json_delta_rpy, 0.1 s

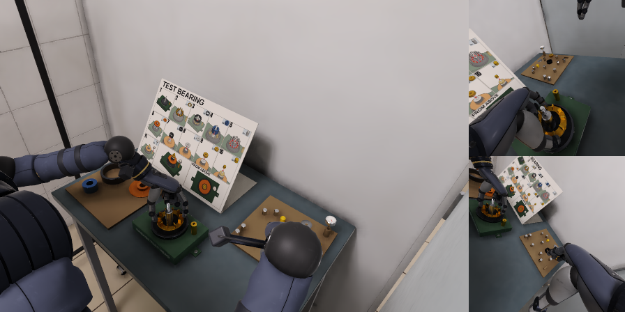R 371 -422 1033, 0 -1 -100, 94 34 0, 96, tips 15 -12 123, 21 106 124, 4 106 125, -13 107 122, -28 104 102. L 443 -101 903, -24 -25 -94, -70 71 -1, 43, tips 15 -8 124, 15 -87 126, 6 -45 63, -11 -43 55, -22 -42 51. Base. Camera 20 -510 1568, 70 37 -62, 51 -86 6

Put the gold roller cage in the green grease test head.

{"left": {"position": {"x": -0.5, "y": 0.6, "z": -3.7}, "grip": 0.29}}
